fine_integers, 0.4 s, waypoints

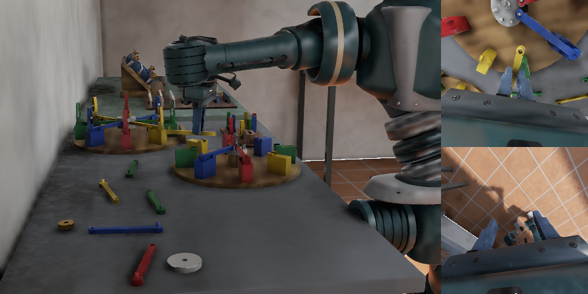R 499 -235 178, 1 0 -100, -46 -89 0, 69. L 287 475 112, 12 8 -99, -89 45 -7, 11. Base. Camera -1161 606 427, 96 -13 -24, -13 -99 0
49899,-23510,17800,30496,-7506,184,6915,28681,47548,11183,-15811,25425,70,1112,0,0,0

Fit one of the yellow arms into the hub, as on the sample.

49893,-23546,17812,30500,-7508,182,6914,31880,42693,10383,-12278,27043,-83,0,8,5,-4
